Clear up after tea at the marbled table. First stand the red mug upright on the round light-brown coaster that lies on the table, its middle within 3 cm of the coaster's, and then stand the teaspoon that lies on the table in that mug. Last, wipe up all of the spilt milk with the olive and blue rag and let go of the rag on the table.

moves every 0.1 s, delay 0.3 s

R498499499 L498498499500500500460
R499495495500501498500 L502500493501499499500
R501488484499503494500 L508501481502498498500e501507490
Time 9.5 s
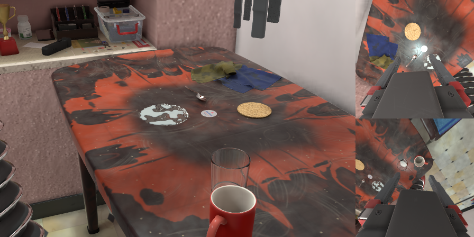C527 R535541403500600500459500409080e486476395 L546574534500600500459500409080e503511512

R504478470498505490500e485497476 L515504462503497497500e501513482
R506470458498507486500e478491468 L518506449505497496500e501518478
R506465451497508483500e475490465 L519508441505496495500e502520474
R507462448497509482500 L520508438505496494500e504519470
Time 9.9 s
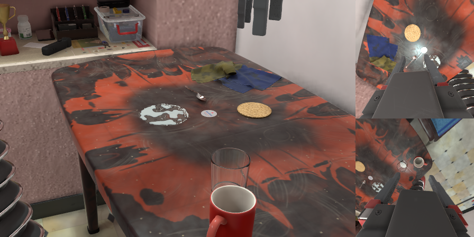C527 R535539401503600499457501410080e485476394 L548574531501600501460501408044e503512511

R507460447497509481500 L517509437503496494500e505518469
R508460447497509482500 L515509436502497494500e504516466
R508461448497509482500 L511510435501497494500
R507464452497508483500 L508510435501497494500
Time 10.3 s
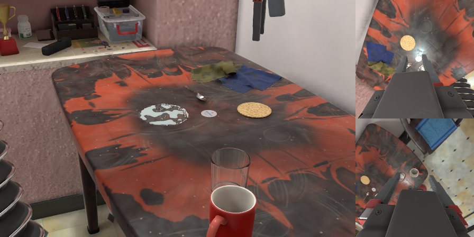C527 R538528385522597495450507414080e476474383 L555577511506600508464509407040e503518503

R505470459498507485500 L503511435501497495500
R503477470498505489500 L500511434500497495500
R502485481499504493500 L497511434499497495500
Re501503499 L494512435498497495500
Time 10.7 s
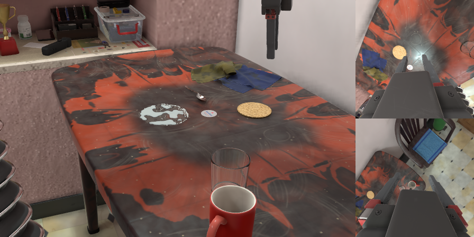C527 R541515367541590488443515419080e469474374 L559581489512599510469513406040e503523492

R500495497 L490513436497497495500
L486513437497498495500
L483513436496498496500e487512467
L480512437496498496500e485507467
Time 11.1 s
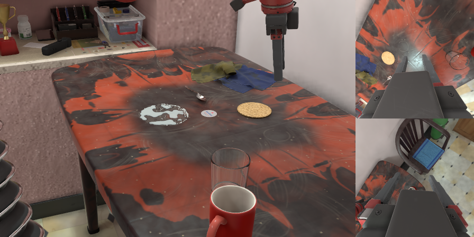C527 R542510361547587485441519421080e466474370 L559585467517598510473515405040e502528479

L477513438496498497500e485508467
L474513439496498497500e484512469
R498500501 L471515442495498497500
Re500501499 L468515443494498498500e482511474
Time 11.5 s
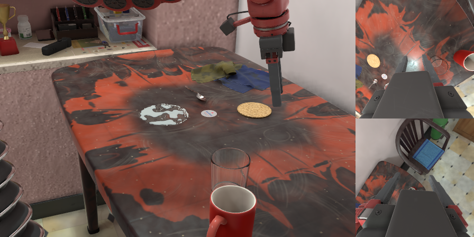C527 R542510361548587485441519422080e466475371 L554590448521597507476512404040e498532469

R499499500 L465515445494498499500
L462514445494499499500
R499499501 L463517451494499499500
L467521458495499500500
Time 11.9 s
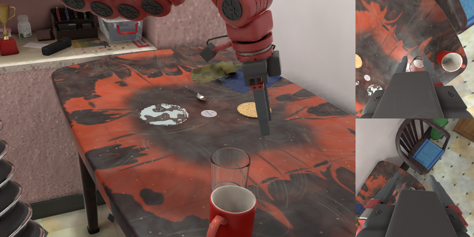C527 R542510361547587485441519421080e466475371 L545595428525597503479508403040e492537459

L476523470496499500500
L485524482
L493520492
L498512498
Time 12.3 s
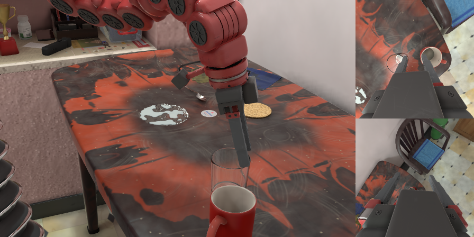C527 R542510361547587485441519421080e466475371 L532602409525597497481502402040e486542451

L499505500
hold
hold
hold
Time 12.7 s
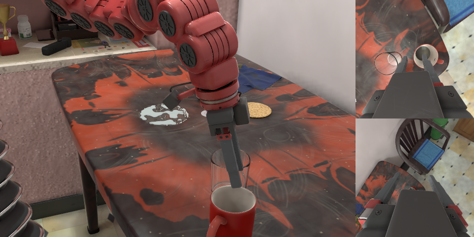C527 R542510361548587485441519421080e466475371 L529609405525597495481500402040e482546448

hold
hold
R499498502 L499498502
R498498502
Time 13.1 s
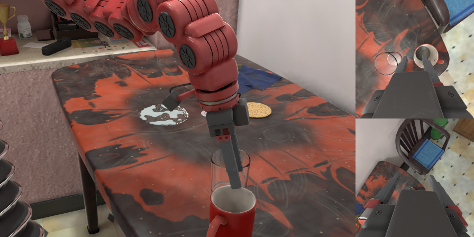C527 R542510361548587485441519421080e466475371 L529609405526597495481500402040e482546448

hold
R498498501 L499498501
hold
hold
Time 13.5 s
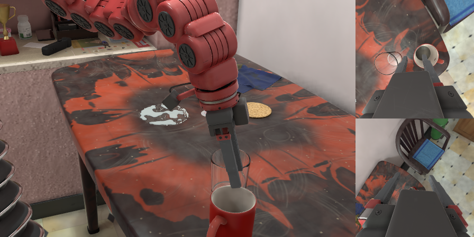C527 R542510361548587485441519421080e466475371 L529609405526597495481500402040e482546449

L499500501
L500507501
L501516501
R499499501 L501520500
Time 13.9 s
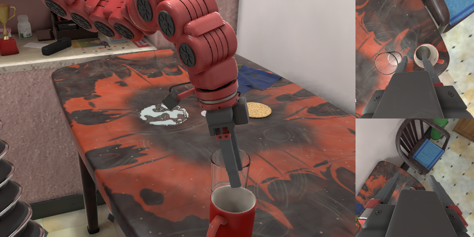C527 R541510361548587485441519421080e466475371 L529609405525597495481500402040e482546449

L500520499
L500517499
L499516501
L499510502
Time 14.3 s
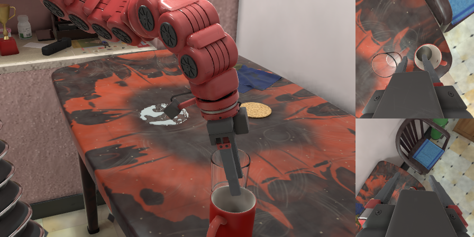C527 R542510361548587485441519421080e466475371 L530614406525597496481500402040e482548448

hold
hold
L500499500499500500460
hold
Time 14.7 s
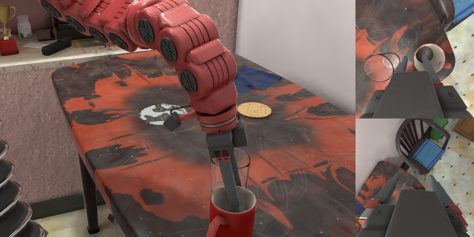C527 R542510361548587485441519421080e466475371 L529619406525597496481500402040e480551447

hold
hold
hold
hold
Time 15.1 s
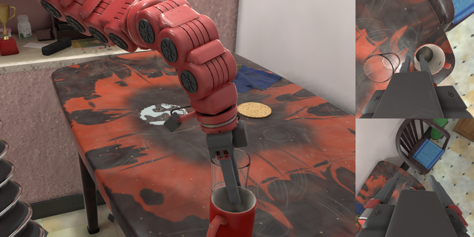C527 R542510361548587485441519421080e466475371 L530619405525597495481500402017e480551447

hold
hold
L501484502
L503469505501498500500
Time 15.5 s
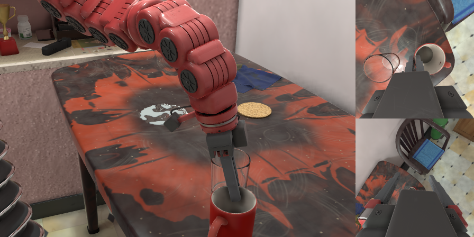C527 R541510361548587485441519421080e466475371 L530619405525597494481499402006e480551448

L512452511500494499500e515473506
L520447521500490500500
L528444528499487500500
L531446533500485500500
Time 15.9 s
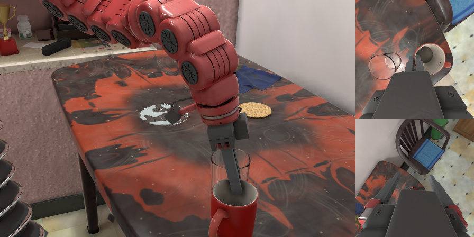C527 R542510361547587485441519421080e466475371 L530614406525597495482500402007e481549448

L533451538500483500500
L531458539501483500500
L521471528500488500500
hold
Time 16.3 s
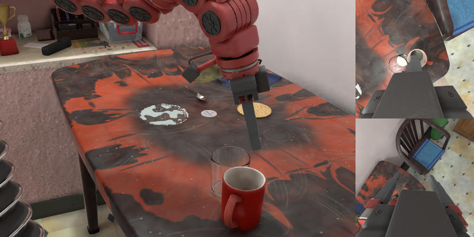C527 R542510361548587485441519421080e466475371 L539596415526596499496499400000e488539452

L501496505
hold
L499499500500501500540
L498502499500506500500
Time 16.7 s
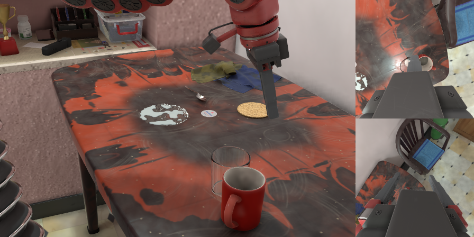C527 R542510361548587485441519421080e466475371 L546587423526597502509499400000e493531455

L497506498500513500500
L495512496500522500500
L494516495500528500500
L493518494500533500500
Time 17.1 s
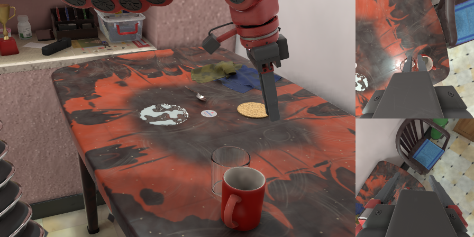C527 R542510361548587485441519421080e466475371 L546588423526597501506500400022e493531455

L493518493500535500500
L493518493500536500500
L493519493500536500500
L493521493499534500500
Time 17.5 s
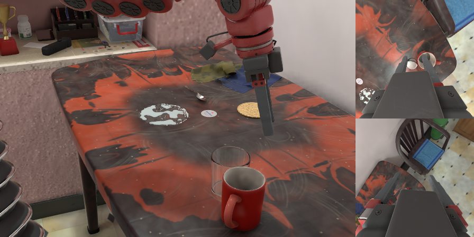C527 R542510361548587485441519421080e466475371 L545593421525597493473500404040e493535460

L493524494499531500500
L494526497500523500500
L496525499500514499500
L498517499
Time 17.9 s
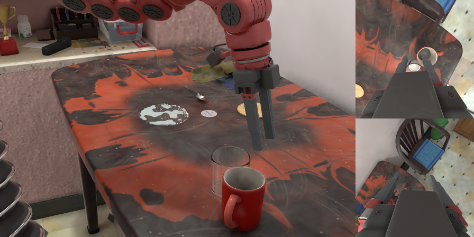C527 R542510361548587485441519421080e466475371 L543600419520597484437500423040e493540463

L498509500
hold
L499500500500500500500
hold
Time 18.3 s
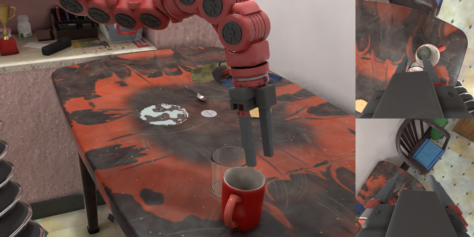C527 R542510361548587485441519421080e466475371 L542608418517597481425500434040e492545463

hold
hold
L499507500
L498515498
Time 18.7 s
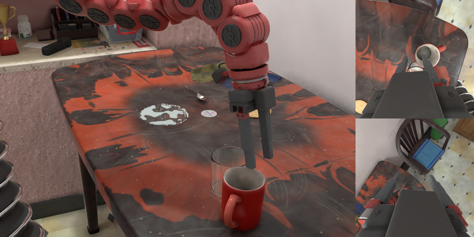C527 R542510361548587485441519421080e466475371 L541609418517597481425500434040e491545463

L498521498
L499520498
L500517500
L499515500
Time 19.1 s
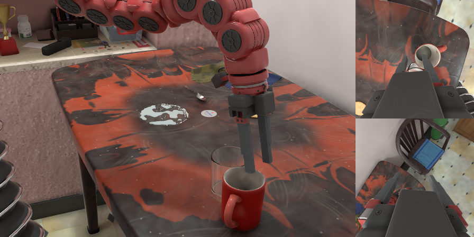C527 R542510361548587485441519421080e466475371 L541612417517597481425500434040e491546463

L499511501500500500500
hold
hold
L499498500500500500460
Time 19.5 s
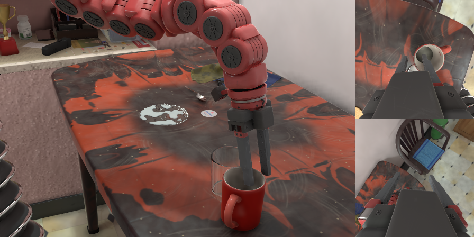C527 R542510361548587485441519421080e466475371 L541619417517597481425500434040e490549461

hold
hold
hold
hold
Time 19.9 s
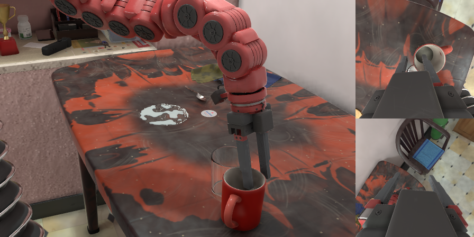C527 R542510361548587485441519421080e466475371 L541620417517597481425500434040e490550460

hold
hold
hold
hold
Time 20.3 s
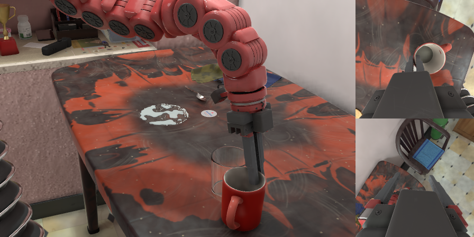C527 R541510361548587485441519421080e466475371 L541619417516597481425500434006e490550460

L506489498500497499500
L513480495500493498500
L527475496500486498500
L535477503500479499500e513471470
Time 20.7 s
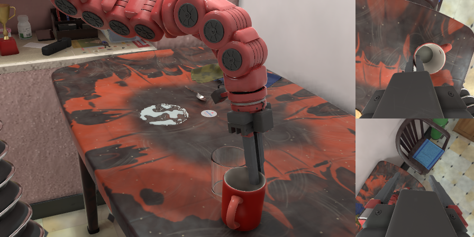C527 R542510361548587485441519421080e466475371 L541619417516597480425499434006e490550460

L538481515499475500500e515469473
L534486529499472500500e514474484
L527490542499472500500e511481498
L521493552500471500500
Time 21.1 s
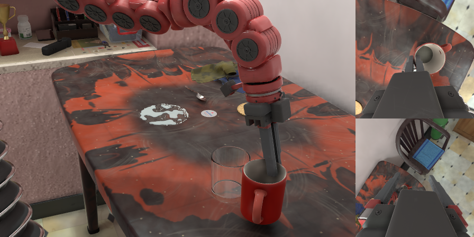C527 R542510361548587485441519421080e466475371 L549614416520596483434501425006e493544455

L515494557500472500500
L510495560500472500500e505499526
L505496560500472500500e504509539
L501497559499472500500e503514547
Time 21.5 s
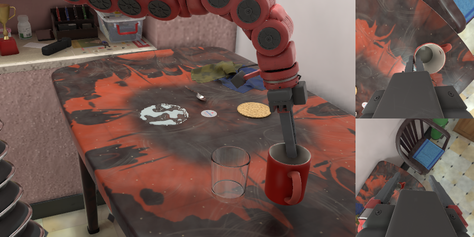C527 R542510361548587485441519421080e466475371 L560610427525596490461500408006e496537453

L497499561499471500500e501514548
L494499560499472500500e500511544
Re503500499 L492500560499472500500e498510540
L492500559499472500500e498508538
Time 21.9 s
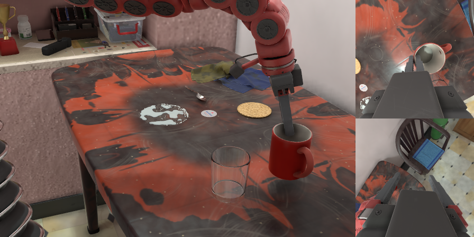C527 R542510361547587485441519421080e466475371 L563609450527596500498500400006e497539465

L491500560499472500500
L491500560499472500500
Re502500499 L491499560500472500500e498503529
L491499560500471500500
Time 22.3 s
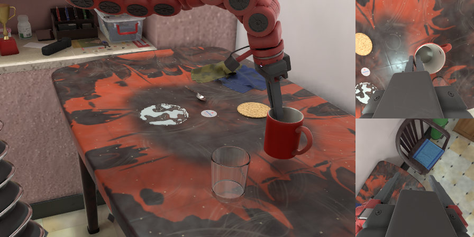C527 R542510361547587485441519421080e466475371 L560610470525596508531500405006e496542480

L491499559500471500500
L491498560500472500500
Re501500500 L490499559499472500500e501500522
L489499559500472500500
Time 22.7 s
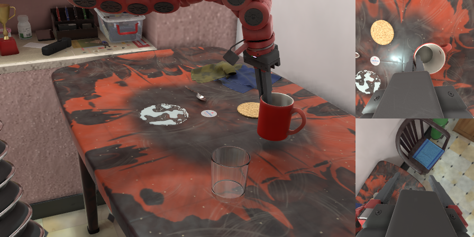C527 R542510361547587485441519421080e466475371 L557611491521596516560500420006e495543491

L490498558500472499500
L491498557500473499500
L491499554500474499500
L490502548500477500500
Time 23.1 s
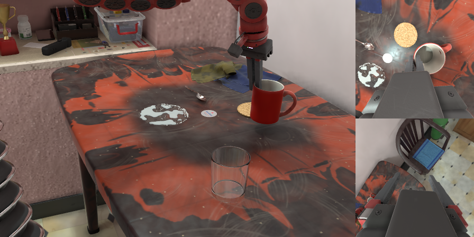C527 R542510361548587485441519421080e466475371 L554611511514597521583500445006e495543499

L493508534500483500500e511496500
L496514521500490499500
L497516508
L499512502
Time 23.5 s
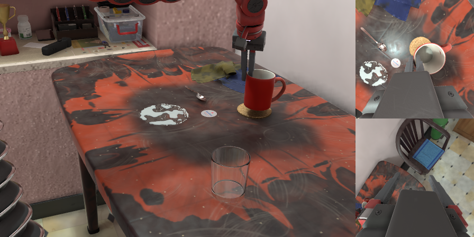C527 R542510361548587485441519421080e466475371 L552612529507597524596500472006e497540503

L499507499
hold
hold
hold
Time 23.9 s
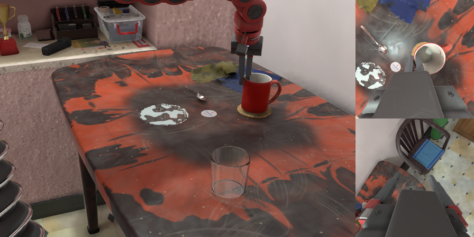C527 R542510361547587485441519421080e466475371 L551618533506597525598500478006e500541503

L498500499500500501524
hold
hold
L499498501
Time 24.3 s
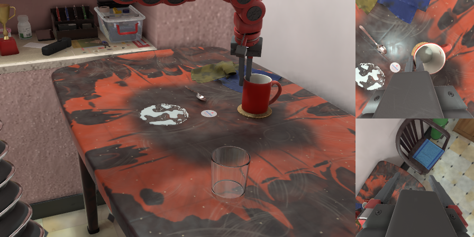C527 R542510361548587485441519421080e466475371 L551618533507597525597499478006e499541503

hold
hold
L498495499
L498484498
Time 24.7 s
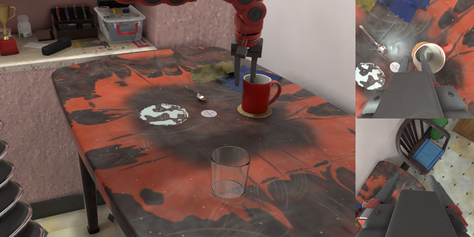C527 R542510361548587485441519421080e466475371 L551618533506597525597500478030e500541502

L496472499500499499500
L488467507496494499500e486492527
L476471517491488499500e479495546
L463488530486482499500e472502559
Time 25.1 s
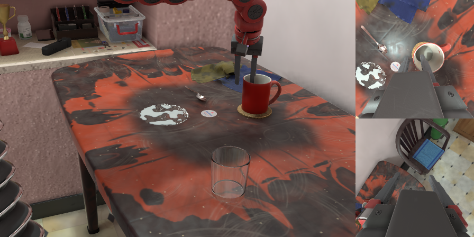C527 R542510361547587485441519421080e466475371 L551617532506597525597500478030e500541502

L456504538483479498500
L452515541481477498500
L452517542481477498500
L452518542481476498500e466509548
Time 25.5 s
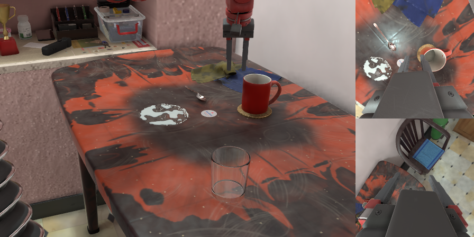C527 R542510361548587485441519421080e466475371 L543608538505599517600497491030e493539515

L454518542482477498500e468510542
L455519541482477498500e475507537
L458521539483478498500
L467526530487482498500
